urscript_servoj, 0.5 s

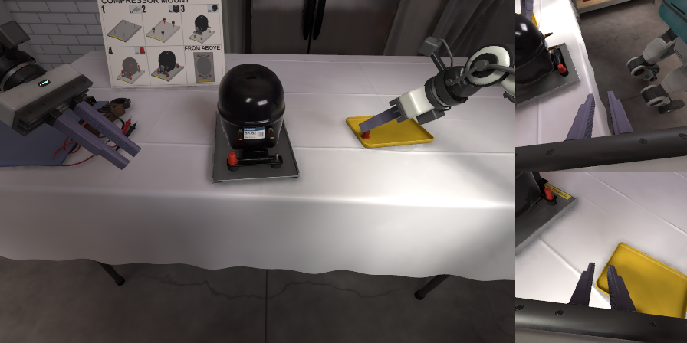R joints 94 45 -95 70 -77 49 -14, 701 -247 824, 53 37 -76, 57 -82 0, 25. L joints 79 59 -64 77 -56 96 -75, 481 262 881, -11 -68 -72, -99 16 0, 25. Torso joints 193. Base. Head 3 44. Camera 152 5 1166, 72 4 -69, 6 -100 0
servoj([1.6340, 0.7902, -1.6652, 1.2148, -1.3500, 0.8520, -0.2449]) # right
rq_move(205) # right
servoj([1.3794, 1.0282, -1.1102, 1.3443, -0.9731, 1.6822, -1.3079]) # left
rq_move(204) # left
set_torso([0.193])
set_base([0.000, 0.000, 0.0000])
set_head([0.0585, 0.7599])

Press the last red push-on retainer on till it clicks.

servoj([1.5919, 0.7522, -1.6012, 1.0263, -1.2423, 0.9281, -0.4938]) # right
servoj([1.3791, 1.0277, -1.1105, 1.3434, -0.9731, 1.6827, -1.3083]) # left
set_base([0.000, 0.000, -0.0001])
